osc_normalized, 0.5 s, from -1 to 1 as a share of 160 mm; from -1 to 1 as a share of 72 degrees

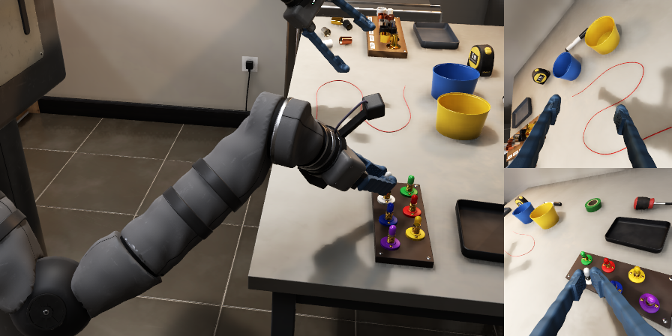R 659 60 67, 55 60 -59, 62 -76 -19, 8. L 584 456 135, 69 27 -67, -38 -65 -65, 90. Camera 624 -707 547, -18 83 -53, 98 22 1

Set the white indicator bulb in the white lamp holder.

[0.028, 0.072, -0.053, -0.012, -0.120, 0.015, 0.87, 0.000, 0.000, 0.000, 0.000, 0.000, 0.000, -0.45]
